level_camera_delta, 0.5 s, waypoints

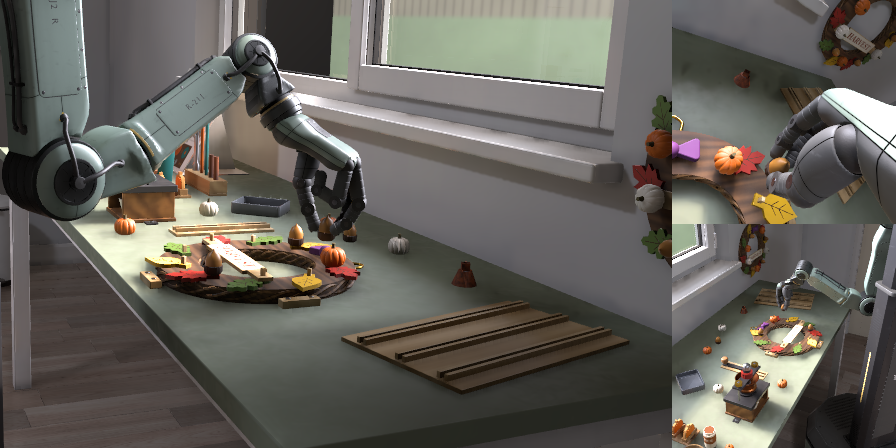R 2 271 1330, 2 100 1, 98 -1 -20, 16, tips 20 37 149, 30 72 150, 8 72 150, -13 52 68. Base. Camera 380, 1 20 98, 100 -5 0

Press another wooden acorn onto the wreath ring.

R481525486499503501485t501510498i499496498m500494498r500500499 B500500500
